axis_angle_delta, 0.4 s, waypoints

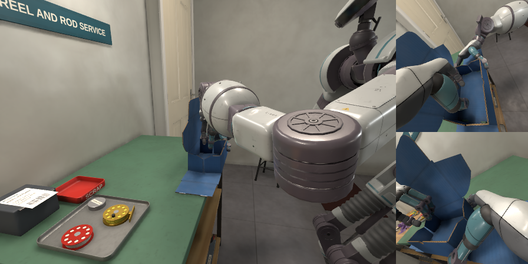R 674 -92 860, 3 92 -39, 100 -3 0, 119, tips 21 -23 146, 30 141 146, 6 138 149. L 667 33 933, 3 0 -100, -37 93 -1, 37, tips 21 -29 153, 30 -86 154, 6 -87 154. Base. Camera 518 856 1211, 23 -94 -27, -97 -23 -1

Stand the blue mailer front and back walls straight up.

right position: -0.3 -0.1 0.0; rotation: -0.35 0.93 -0.08 0.1; thumb: 0.0 0.8 0.3; index: -0.1 -0.8 0.3; middle: 0.0 -0.3 0.1
left position: -0.6 1.5 1.6; rotation: -0.09 -0.83 -0.55 3.6; thumb: 0.0 0.1 0.0; index: 0.0 0.0 0.0; middle: 0.0 0.0 0.0
